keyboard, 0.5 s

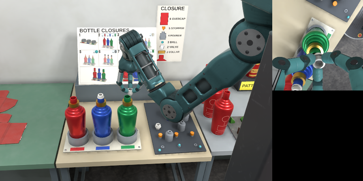R -11 563 893, 1 100 0, 3 0 -100, 15, tips 0 -13 151, 14 8 151, -15 9 151. Base. Camera 839, 1 54 84, 100 -2 0

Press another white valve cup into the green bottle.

> a9 f2 w1 z21
